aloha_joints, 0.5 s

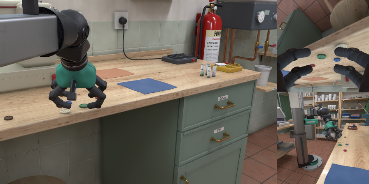R joints 97 152 179 12 -59 -111, -21 -935 30, 11 -53 -84, 98 20 0, 41, tips 18 -28 131, 18 28 131, -18 28 131, -18 -28 131. Torso joints 756. Camera -254 -234 289, 11 -95 -30, -99 -12 3
[1.691, 0.152, 0.179, 0.202, -1.031, -1.945, 0.32, 0.018, -0.028, 0.131, 0.018, 0.028, 0.131, -0.018, 0.028, 0.131, -0.018, -0.028, 0.131, 0.756]

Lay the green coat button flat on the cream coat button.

[1.658, 0.187, 0.213, 0.097, -1.095, -1.774, 0.32, 0.018, -0.029, 0.131, 0.018, 0.028, 0.131, -0.018, 0.028, 0.131, -0.018, -0.028, 0.131, 0.756]
